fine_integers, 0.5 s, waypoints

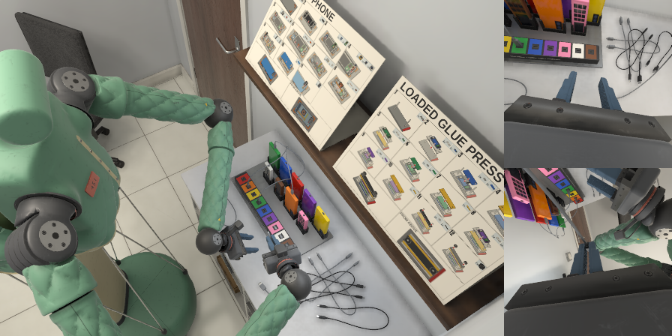R 654 -145 323, -24 87 -43, -97 -25 4, 6. L 593 -84 159, 68 19 -71, 26 -97 0, 42. Base. Camera 578 -699 1625, 2 54 -84, 100 -9 -3
65364,-14507,32319,-17425,13889,11394,580,59283,-8430,15937,-27851,-3660,-11556,4178,0,0,0

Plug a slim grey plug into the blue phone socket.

64480,-9982,47127,-15904,12282,13041,0,59215,-8345,16017,-27861,-3661,-11554,4178,-30,70,0
